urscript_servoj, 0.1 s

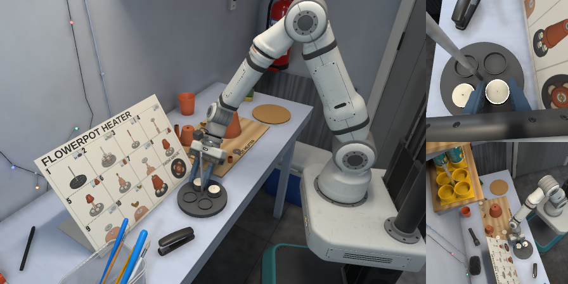R joints 8 24 127 65 39 48, 516 61 846, 23 54 -81, 92 -39 0, 37. Torso joints 410. Camera 366 763 1500, 12 -81 -57, -99 -15 0
servoj([0.1472, 0.4140, 2.2174, 1.1386, 0.6824, 0.8424])
rq_move(170)
set_torso([0.410])

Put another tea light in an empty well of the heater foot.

servoj([0.1432, 0.4207, 2.2196, 1.1462, 0.6692, 0.8319])
rq_move(147)
